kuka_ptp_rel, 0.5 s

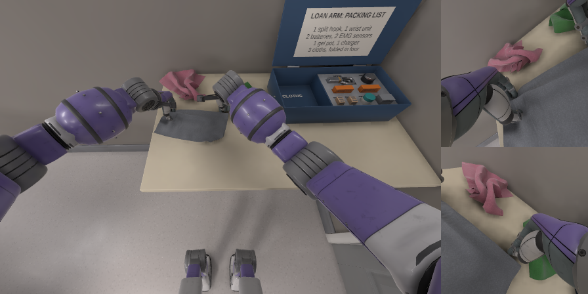R joints 68 4 -44 69 7 -68 40, 624 -6 778, 0 0 -100, 100 3 0, 0, tips 12 51 120, 20 45 124, 2 50 126, -12 49 121. L joints 75 41 -66 86 33 -55 48, 599 196 776, 0 0 -100, -100 3 0, 32, tips 15 -28 124, 21 -72 125, 4 -78 125, -12 -71 122. Torso joints 421. Base. Head 0 60. Camera 156 0 1285, 50 0 -87, 0 -100 0

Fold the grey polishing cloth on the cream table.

R: PTP_REL {A1 0.37, A2 0.29, A3 0.31, A4 0.99, A5 0.58, A6 -0.98, A7 -0.62}
R: GRIP(5.3)
R: SET_thumb({thumb_x -5.0, thumb_y -32.6, thumb_z 9.4})
R: SET_index({index_x 5.0, index_y 23.7, index_z 8.4})
R: SET_middle({middle_x -1.8, middle_y 16.2, middle_z 4.9})
R: SET_ring({ring_x -0.5, ring_y 8.4, ring_z 0.5})
L: PTP_REL {A1 0.27, A2 0.46, A3 0.23, A4 1.02, A5 0.32, A6 -0.81, A7 0.02}
L: GRIP(34.8)
L: SET_index({index_x 0.0, index_y 0.1, index_z 1.0})
L: SET_ring({ring_x 0.0, ring_y 1.2, ring_z 0.0})
